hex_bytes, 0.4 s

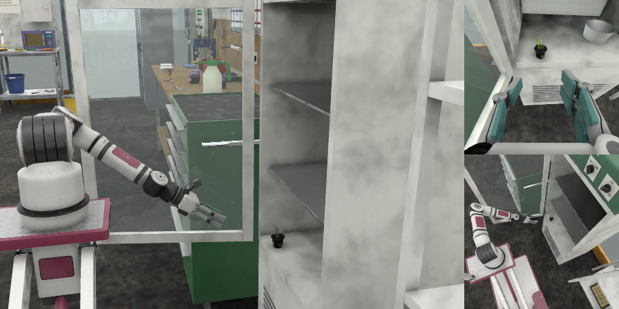R -54 682 1502, 84 54 10, 15 -5 -99, 63. Camera 814, 0 29 96, 100 1 0

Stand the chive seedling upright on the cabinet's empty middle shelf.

8AE84DCBF8E27C679E7A5
